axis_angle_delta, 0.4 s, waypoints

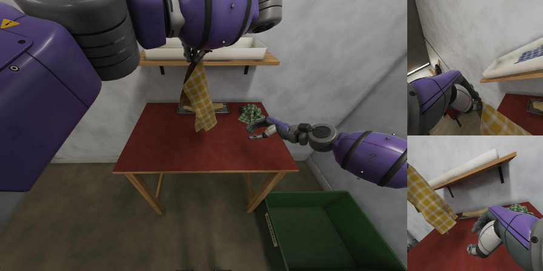R 499 -192 192, 7 81 -58, 99 -1 10, 28, tips 15 25 124, 21 68 125, 4 68 125, -13 69 122. L 581 28 448, 28 39 -88, -52 -71 -48, 0, tips 15 -40 125, 22 -52 126, 3 -48 126, -12 -47 122. Base. Head 0 46. Camera 103 0 582, 70 0 -72, 0 -100 0

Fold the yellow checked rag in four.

right rotation: -0.72 -0.14 -0.68 0.1; gripper: 2.8; thumb: 0.0 0.0 0.0; index: 0.0 0.0 0.0; middle: 0.0 0.0 0.0; ring: 0.0 0.0 0.0
left position: 0.0 0.0 0.0; thumb: 0.3 -2.5 -1.0; index: -0.2 1.6 -0.7; middle: 0.2 0.8 -0.4
base: 0.0 0.0 0.0
